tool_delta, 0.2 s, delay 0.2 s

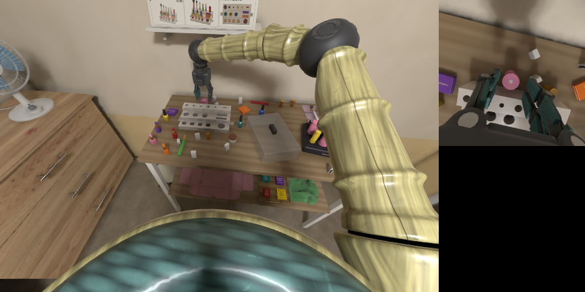R -83 487 763, 2 99 14, 98 1 -18, 54. Camera 582, 0 77 64, 100 0 0

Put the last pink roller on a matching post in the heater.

R499500529499486500500
